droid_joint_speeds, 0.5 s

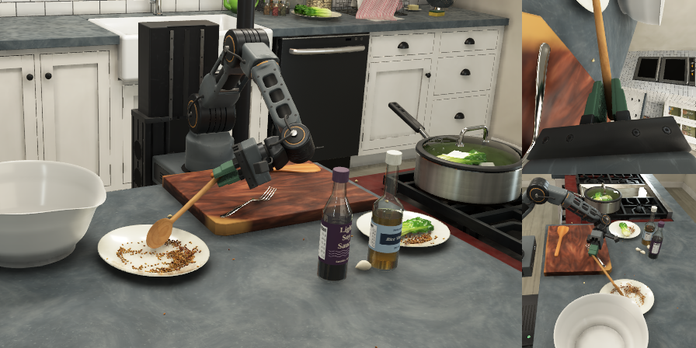R joints 5 38 86 -60 89 -142, 512 -205 1022, -35 -84 -42, -16 -39 91, 11. Torso joints 470. Camera 2032 -1020 1638, -81 49 -33, 50 86 5

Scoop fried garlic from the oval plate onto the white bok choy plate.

[-0.01, 0.08, -0.11, 0.05, 0.05, 0.01, 1.00, 0.000]
